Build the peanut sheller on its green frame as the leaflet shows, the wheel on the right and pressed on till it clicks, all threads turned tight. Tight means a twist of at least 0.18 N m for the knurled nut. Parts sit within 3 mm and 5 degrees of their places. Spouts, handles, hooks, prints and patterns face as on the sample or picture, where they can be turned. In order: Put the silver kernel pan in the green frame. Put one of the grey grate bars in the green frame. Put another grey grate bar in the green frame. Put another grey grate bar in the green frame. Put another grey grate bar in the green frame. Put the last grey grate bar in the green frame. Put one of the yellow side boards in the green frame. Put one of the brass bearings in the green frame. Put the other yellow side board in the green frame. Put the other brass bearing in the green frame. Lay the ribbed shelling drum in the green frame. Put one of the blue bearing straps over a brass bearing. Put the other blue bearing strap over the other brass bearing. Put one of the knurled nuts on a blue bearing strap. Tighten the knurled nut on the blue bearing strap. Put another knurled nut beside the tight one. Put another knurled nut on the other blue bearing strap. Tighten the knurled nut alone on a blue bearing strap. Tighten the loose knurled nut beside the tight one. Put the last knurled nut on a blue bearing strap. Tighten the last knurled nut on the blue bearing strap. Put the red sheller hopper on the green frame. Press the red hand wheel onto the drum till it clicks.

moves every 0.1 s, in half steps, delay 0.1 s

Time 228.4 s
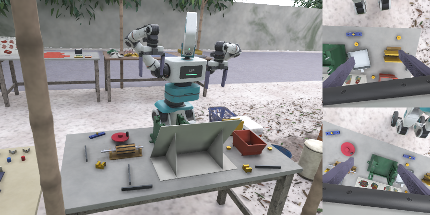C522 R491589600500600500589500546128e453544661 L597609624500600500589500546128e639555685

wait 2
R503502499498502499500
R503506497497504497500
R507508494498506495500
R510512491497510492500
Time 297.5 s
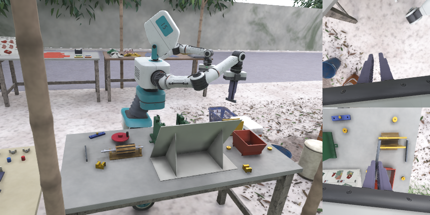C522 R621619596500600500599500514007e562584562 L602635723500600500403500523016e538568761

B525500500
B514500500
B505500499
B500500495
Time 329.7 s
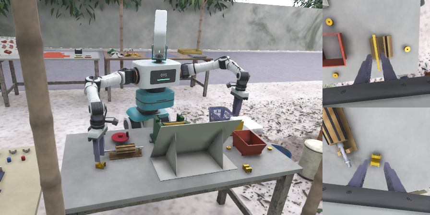C522 R435672494501600500486500401046e410598565 L635651606499600500470500596025e623578680

L500516500
L498506499
hold
hold
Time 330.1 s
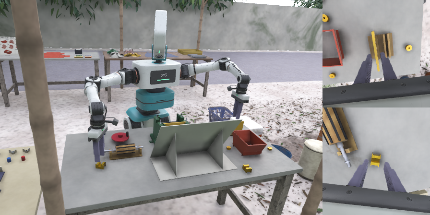C522 R435671494501600500486500401046e410598565 L636655607500600500470500595025e624580680

R502514501 L498516499
R503530503500502500500 L499534497
R503544503 L501548498
R502548501500502500500 L501554498
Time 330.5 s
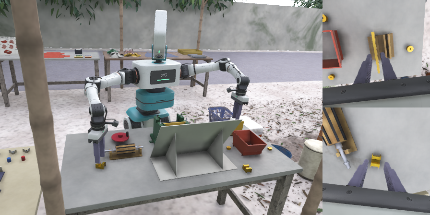C522 R435675494500600500486500401046e410599565 L636659606500600500470500596025e624581680

R500540500 L500546500
R500528500 L500532500
R500514500 L500516500
R500504500
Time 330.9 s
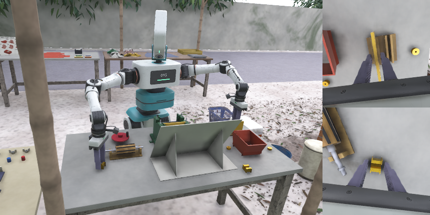C522 R435683495500600500485500401046e411603565 L636669606500600500470500596025e625585678

hold
R500500500500500500460 L499498502500500500475
R500500500500500500460
R500500500500500500460 L500500500
hold
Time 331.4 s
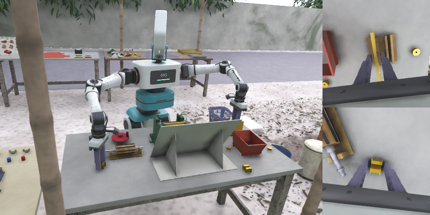C522 R435684495500600500485500401046e411603565 L636669606500600500470500596025e625585679

R500500500499500502463
hold
hold
hold
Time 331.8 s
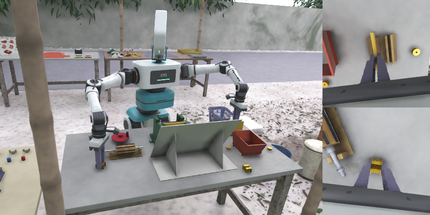C522 R435684495500600499485499401029e411603565 L636669606500600500470500596006e625585679

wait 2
L500484500
L500468500e497482503
L498454499e495476507
L494446498e495478502
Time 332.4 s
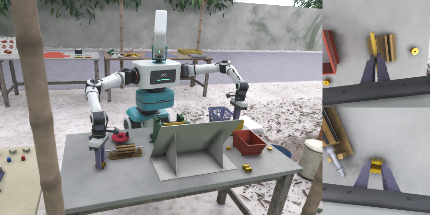C522 R435684495500600499485499401029e411603565 L636666606500600500470500596006e625584679

L472440495e492474503
L444440490
L423444489
L410448488
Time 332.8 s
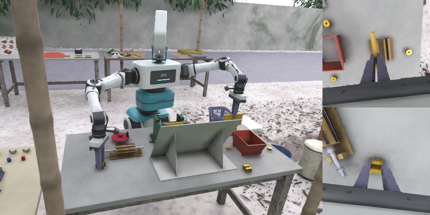C522 R435684495500600499485499401029e411603565 L630653605500600500470500595006e623578680

L406452486
L405454486e480464479
L405454486e476462473
L406454486e474464473
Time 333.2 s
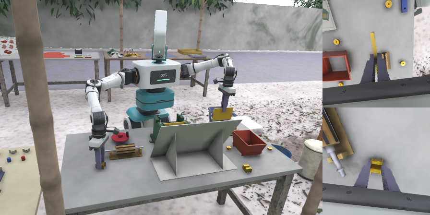C522 R435684495500600499485499401029e411603565 L609642602500600500470500596006e620571676

L406456486
L405454486
L405454486
L406456486
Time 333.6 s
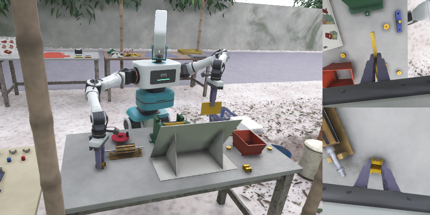C522 R435684495500600499485499401029e411603565 L588632598500600500470500595006e613563669

L405458486e454464464
L403462485e448462464
L399470483
L398480485
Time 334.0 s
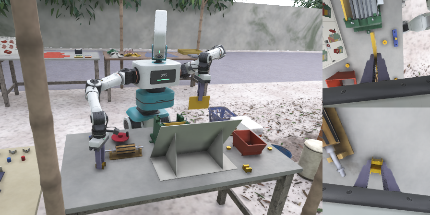C522 R435684495500600499485499401029e411603565 L567622595500600500470500596006e603555660

L396490484
L396498484
L396502484e431486457
L401504484
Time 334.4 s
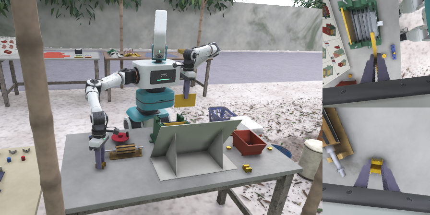C522 R435684495500600499485499401029e411603565 L543620591500600500470500596006e590552650

L419516487
L445530491
L474534496
L494530500
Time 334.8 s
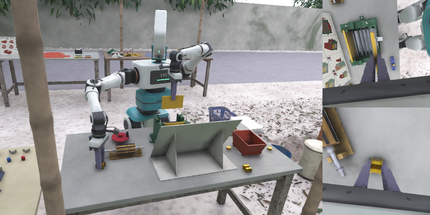C522 R435684495500600499485499401029e411603565 L526623588500600500470500596006e578551642

L500516500
hold
hold
L496506499500500496500
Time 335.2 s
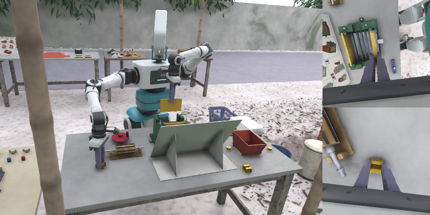C522 R435684495500600499485499401029e411603565 L525627588500600500470500596006e578552640

L493514497500500494500
L487518495503500493500
L487522495503500493500
L490526498
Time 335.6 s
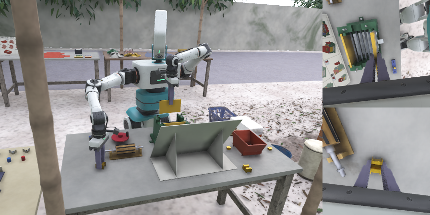C522 R435684495500600499485499401029e411603565 L523630587504600501470500596006e574553638

L496528500499500497500
L496520499
L491510496499500502500e492500499
L494510498498500506500
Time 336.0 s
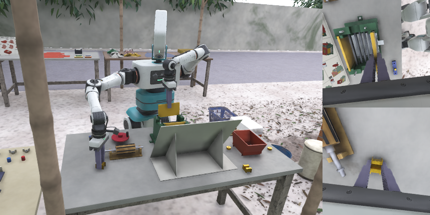C522 R435684495500600499485499401029e411603565 L521635587506600501470501596006e572555636

L502514501497500507500
L500512500
hold
hold
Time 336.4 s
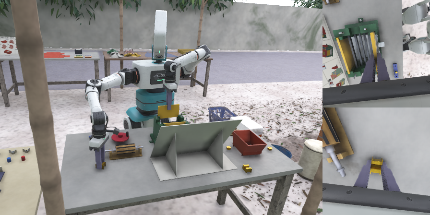C522 R435684495500600499485499401029e411603565 L521638587503600500470501596006e573555636

hold
L502514501500500504500
L504532501500500506500
L504548501
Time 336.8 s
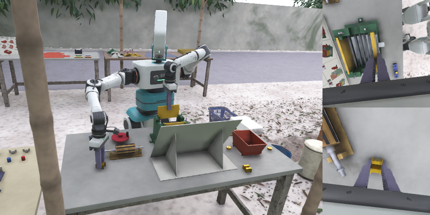C522 R435684495500600499485499401029e411603565 L521639587502600500470500595006e574556636

L502554501
L500548500
L500538500
L502528501
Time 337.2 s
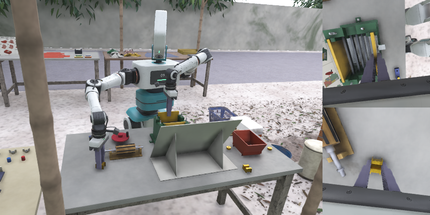C522 R435684495500600500485499401029e411603565 L522650587500600500470500596006e576560634

L500518500
hold
hold
L500502500500500500511
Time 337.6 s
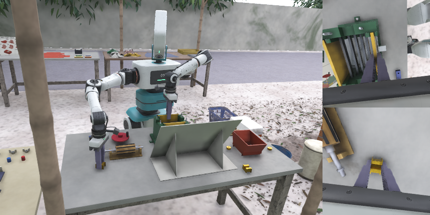C522 R435684495500600499485499401029e411603565 L522654587500600500470500595006e576562632

hold
hold
hold
R500498500 L500498500
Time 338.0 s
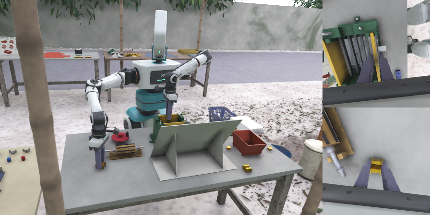C522 R435684495500600499485499401029e411603565 L522654587500600500470500595017e576562632

R500484500 L500484500e495486507
R501466503 L500468500
R514446514501506498500 L502454501
R529432529501514498500 L510446506500504500540
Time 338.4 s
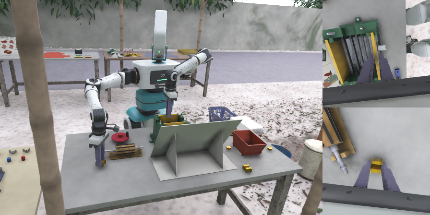C522 R436679495500600499484499401029e410601565 L522650587500600500470500596017e576560634

R543426543501520498500 L538454524498516499540
R554428554503524497500e478472517 L567466542497526501540
R564434562503528497500 L584476553497532501540
R568442568503530497500 L590486555498536499540
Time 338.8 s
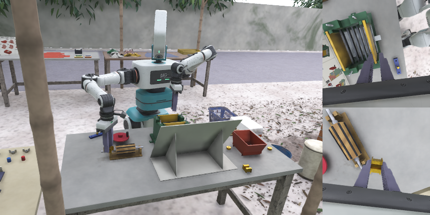C522 R446663505502600500468500405029e405596568 L532640594499600498484502599024e585556641

R571452571504530495500 L590494555498536499526e582508574
R572460572504532495500 L592500556498536499500e580514581
R574464573503534497500 L593504559498536499500e578526585
R575464575503534497500 L593504559498536499500e572534589
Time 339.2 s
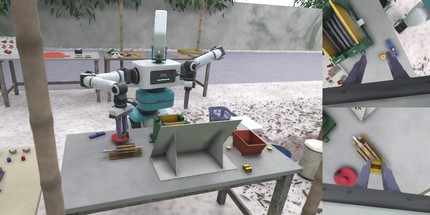C522 R461653522504600501446503416029e402593570 L552639606498600495513505599059e604558659

R575464575504534495500 L592504556498536499500e564538592
R574464575506534496500 L592504556497536497500
R574464573506534496500 L592504556497536497500
R574466573506534496500e531474487 L592504556499536497500
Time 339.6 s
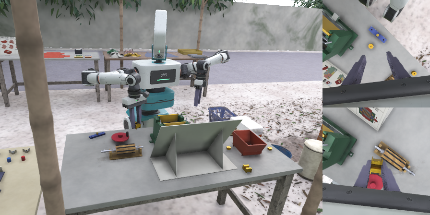C522 R478645538507600502426506433029e405589569 L573640619497600493540508591060e619567681

R574464573503532497500e536468486 L592504556497536497500
R575466575503532497500e543468485 L592504556497536497500
R575472575506534496500e547472484 L594502557497534497500
R572482572506534496500e551472486 L594502557497534497500
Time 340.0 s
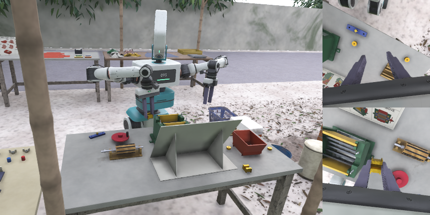C522 R494637555509600502412509453029e413583566 L593641632496599490564510577060e625580705

R557506557505526498500e541482488 L594504555497536497500
R538530539503518497500 L594504555498536495500
R519538518503510497500 L594502557498536495500
R505532504 L594502557496536494500
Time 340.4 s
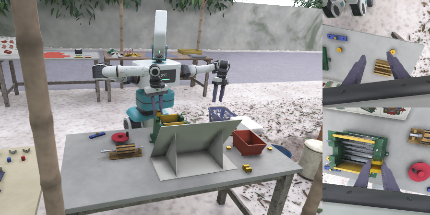C522 R505640567511599503405512470029e422579563 L613642645495599488582511556060e622595723

R500516500500500500500 L594502555496534494500
R500504500 L594502555498534495500
L594504557498536495500
L596502556496536494500
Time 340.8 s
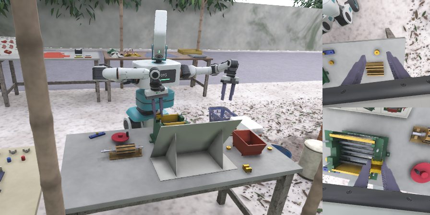C522 R505643567512599503405512470029e423581563 L633642658494599486595510531060e618604734

L596502556496534494500e493516508
L596502556496534494500e497514503
L595502558496536494500
L595502558496536494500
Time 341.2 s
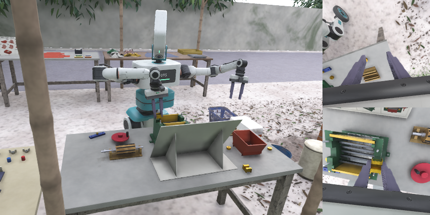C522 R506643567512599503405512470029e423581563 L653643671493598483600508503060e616608736

L594502555495534491500
L592502554495534491500
L586500549497530492500
L574500540497526492500
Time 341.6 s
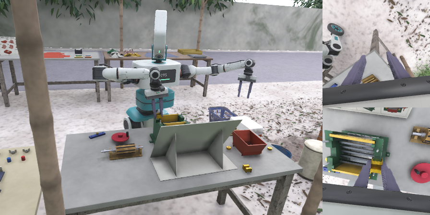C522 R505643567512599503405512470029e423581563 L673644684492598481597504476060e617605734

L553500528498518495500
L536500519500510496500
L520498508501506496500
hold
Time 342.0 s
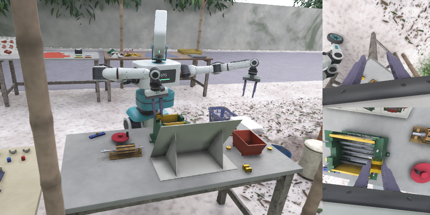C522 R505643567512599503405512470029e423581563 L683644690492598480593500464060e620600729

hold
hold
R500510500
R500518500
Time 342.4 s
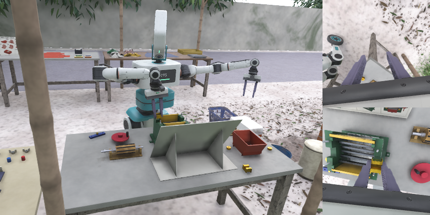C522 R506644567512599503405512470029e423581563 L683644690492598481593500463060e621599728

R498520499
R498516499
R500512500
R502510501
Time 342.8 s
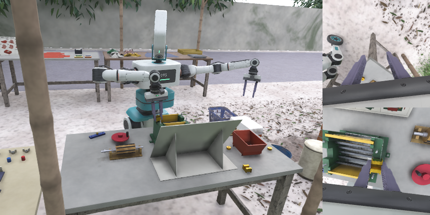C522 R505648567512599504405512470029e422582562 L683644690492598481593500463060e621599728

R506506502
R509502504499500502500
R507502503499500513500
R506502502503500520500
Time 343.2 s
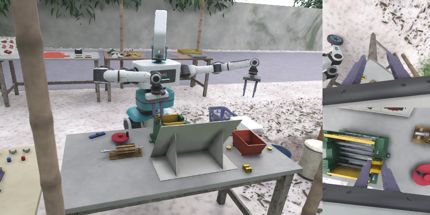C522 R506649567509600503405510470029e424583562 L683644690493598481593500463060e621599728

R503502499504500517500
R501504498505500509500
R500504496
R501502492500500500500
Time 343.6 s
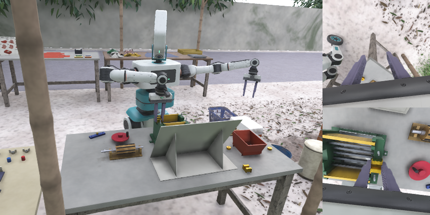C522 R506650567498600506404500470029e433581560 L683644690492598481593500463060e621599728

R500504494493500497500
R501510498488500497500
R501514498490500498500
R500516500
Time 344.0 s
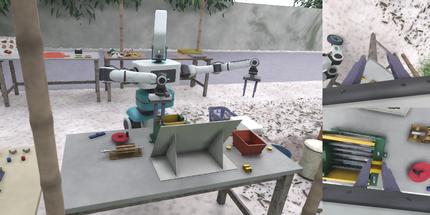C522 R506652567499600501405499470029e432581560 L683644690492598481593500463060e621599728

R500514500
R500512500
hold
hold
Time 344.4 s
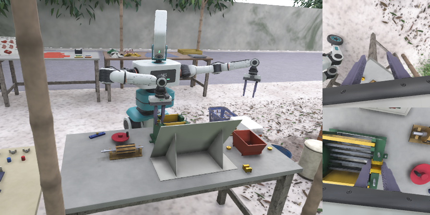C522 R506655567500600500404500470029e432582560 L683644690492598481593500463060e621599728

R500502500500500500511
hold
hold
hold
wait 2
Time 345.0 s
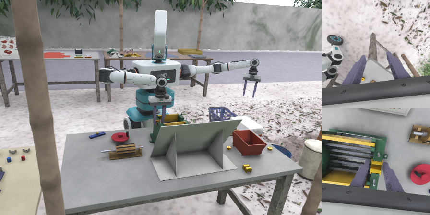C522 R506655567500600500404500470040e432582560 L683644690492598481593500463060e621599728

R500498500
R500486500
R500470500
R500458500
R500448500e496472509
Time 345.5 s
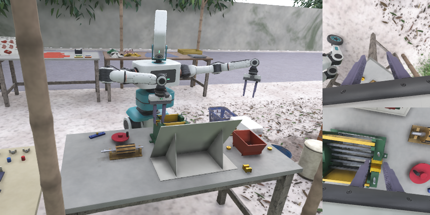C522 R506652567500600500404500470040e432581560 L683644690492598481593500463060e621599728

R499442502
R500440500
R500452500
R500468500
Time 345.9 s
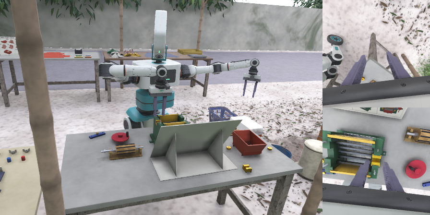C522 R506639567500600500405500470040e432576562 L683644690492598481593500463060e621599728

R500484500
hold
hold
hold
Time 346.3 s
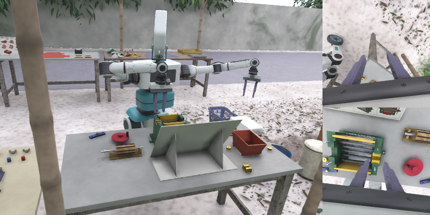C522 R506635567500600500405500470040e432574563 L683644690492598481593500463060e621599728

B499500502
B497500508
B494500517
B491500526
R501500503 L499500504 B488500534
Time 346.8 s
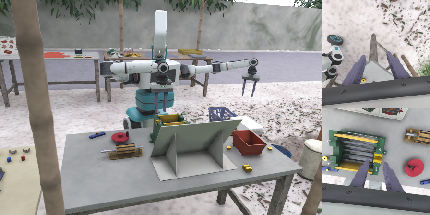C522 R509635568500600500405500468040e434574562 L682644696493598481594500466060e619599732

L499500504 B485499542
B483499550
L499500502 B480499557
L501500503 B478499562
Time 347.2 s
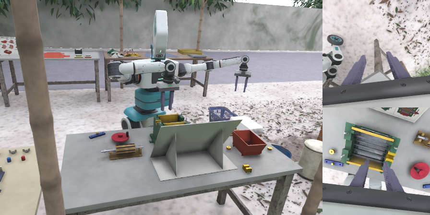C522 R518635577500600500410500456040e446574561 L674644726495598480598500478060e606599754

B477498567
R500500500 B475498572
R503500499501498498500 L498500499500498500500 B474498575
B473498577
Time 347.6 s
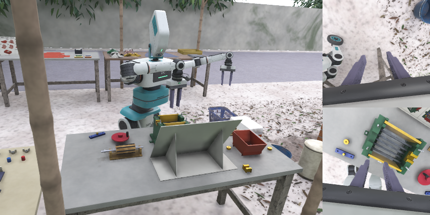C522 R532635593499600500421500438040e464574562 L653644771500598479600500499060e581599784

B473498579
R498500499 L500498500 B472498580
B472498579
B473498577
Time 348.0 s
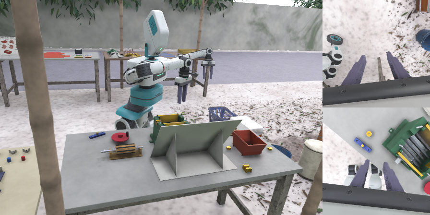C522 R544635615500600500439500420040e485574568 L617644817505598480597500524060e544600812

B474498575
L501500498 B476498572
B477499567
B479499561
